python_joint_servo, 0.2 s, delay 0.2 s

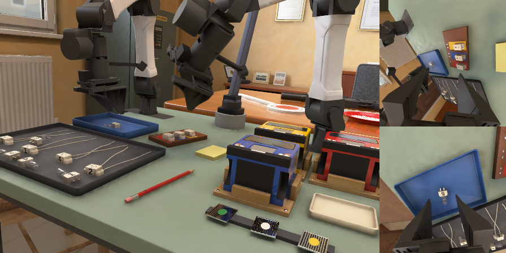R joints 12 9 111 64 86 23, 296 -220 798, -8 5 -100, 20 98 3, 56. L joints 40 6 106 43 57 10, 264 1 861, -8 -64 -76, 58 60 -56, 75. Camera 889 394 965, -83 -51 -24, -54 84 7
right.servo_j([0.211, 0.151, 1.933, 1.121, 1.505, 0.409])
right.gripper.move(0.056)
left.servo_j([0.695, 0.104, 1.846, 0.757, 0.998, 0.180])
left.gripper.move(0.075)

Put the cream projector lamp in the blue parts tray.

right.servo_j([0.316, -0.158, 2.056, 1.060, 1.634, 0.509])
right.gripper.move(0.068)
